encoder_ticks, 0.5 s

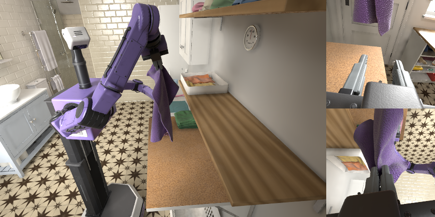R joints 115 30 127 61 -3 -149 -169, 489 -145 1481, 6 60 -80, -95 -20 -22, 7. L joints 48 64 116 115 135 46 85, 443 59 1086, 4 -98 -18, -100 -4 0, 46. Torso joints 836. Base. Camera 597 -817 1647, -12 87 -47, 99 12 -3
3361,2388,3490,2744,2014,358,126,7,2595,2771,3364,3359,3586,2573,3010,46,836,0,0,2048

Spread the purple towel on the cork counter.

3396,2351,3419,2625,2198,229,70,6,2595,2771,3364,3359,3586,2573,3010,46,836,0,0,2048
